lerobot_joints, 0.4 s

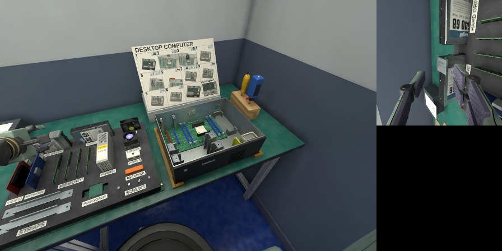R joints -102 87 78 114 102 48 74, 738 321 126, 83 0 -56, -56 0 -83, 50. Torso joints 613. Base. Camera 233 -30 513, 67 -26 -69, -36 -93 0
{"j1.pos": -102.3, "j2.pos": 86.6, "j3.pos": 77.8, "j4.pos": 114.4, "j5.pos": 101.6, "j6.pos": 47.8, "j7.pos": 73.9, "grip.pos": 42, "t1.pos": 613.4, "forward.pos": 0.0, "left.pos": 0.0, "turn_left.pos": 0.0}

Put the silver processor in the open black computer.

{"j1.pos": -92.1, "j2.pos": 97.9, "j3.pos": 76.7, "j4.pos": 101.8, "j5.pos": 87.7, "j6.pos": 63.7, "j7.pos": 76.5, "grip.pos": 42, "t1.pos": 613.3, "forward.pos": 0.0, "left.pos": 0.1, "turn_left.pos": 0.0}
